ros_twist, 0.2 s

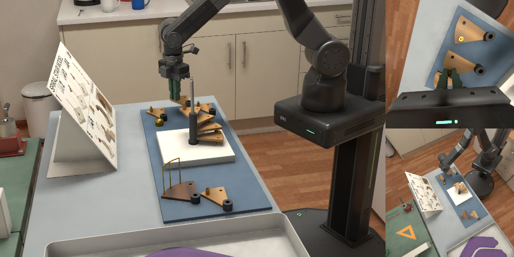R 468 -292 928, 0 0 -100, -12 99 0, 10. Base. Camera 1287 1057 1572, -49 -75 -44, -83 56 -3

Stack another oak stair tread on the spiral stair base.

twist: {linear: {x: 0.064, y: 0.100, z: 0.188}, angular: {x: 0.00, y: -0.01, z: 0.19}}
gripper: {position: 0.000}
cmd_vel: {linear: {x: 0.000, y: 0.000}, angular: {z: 0.00}}
